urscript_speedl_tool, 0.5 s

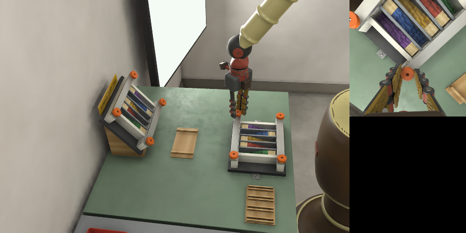R 159 939 1104, 0 100 0, -80 0 -61, 27. Base. Camera 1022, -6 65 76, 100 8 0

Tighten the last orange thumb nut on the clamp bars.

speedl(in_tool([-0.002, 0.000, 0.000, -0.01, 0.01, 2.24]), a=5)
rq_move(213)
set_base([0.000, 0.000, 0.000])
